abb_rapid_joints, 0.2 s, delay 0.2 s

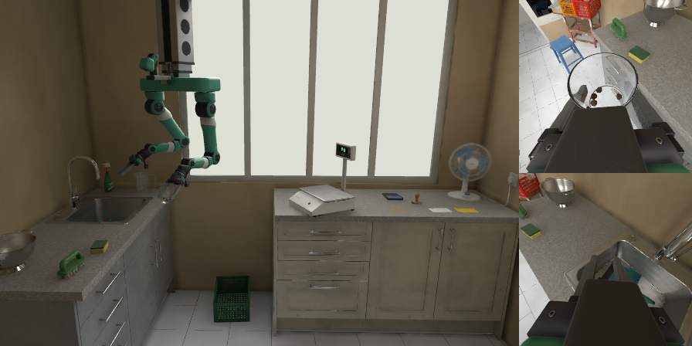R joints 19 -44 136 -1 -35 1, 238 -287 1174, 79 -29 -55, -34 -94 0, 30. L joints 0 -16 115 1 -46 -1, 383 199 1133, 80 0 -60, -1 -100 0, 74. Torso joints 576. Base. Camera 1839 1540 1729, -86 -46 -24, -47 88 0
T_ROB_R: MoveAbsJ [19.5,-44.0,136.3,-1.1,-35.4,1.0], vmax, fine, tool0;
T_ROB_R: g_MoveTo 29.8;
T_ROB_L: MoveAbsJ [0.3,-15.5,115.3,0.5,-46.4,-0.8], vmax, fine, tool0;
T_ROB_L: g_MoveTo 73.8;
Set_torso [576.0];
Set_base [0.0,0.0,0.0];

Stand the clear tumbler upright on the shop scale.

T_ROB_R: MoveAbsJ [19.5,-44.2,136.3,-0.9,-35.3,1.0], vmax, fine, tool0;
T_ROB_L: MoveAbsJ [0.4,-15.6,115.5,0.6,-46.5,-1.0], vmax, fine, tool0;
T_ROB_L: g_MoveTo 63.9;
Set_base [-18.9,70.9,10.0];
